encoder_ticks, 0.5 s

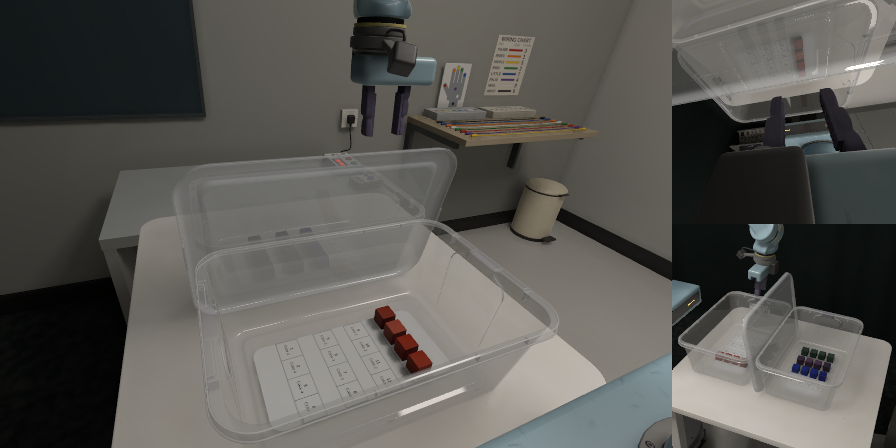R joints -23 27 -20 108 -3 59 -19, 516 63 328, -5 0 -100, -1 -100 0, 36. Torso joints 595. Base. Camera 99 298 441, 79 -37 -49, -39 -92 6
1787,2354,1817,3278,2009,2716,1833,36,595,0,0,2048

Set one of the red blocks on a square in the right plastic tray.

1835,2384,1897,3519,2219,2262,1876,36,595,0,0,2048
